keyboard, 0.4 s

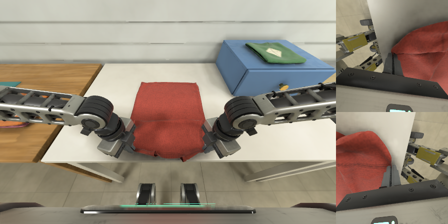R 143 410 150, -13 99 -4, 31 0 -95, 2. L -137 409 151, 13 99 -4, 31 0 95, 2. Base. Head 0 52. Camera 1214, 0 78 62, 100 0 0

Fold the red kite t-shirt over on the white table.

R> s12 x2 L> r1 s12 x2
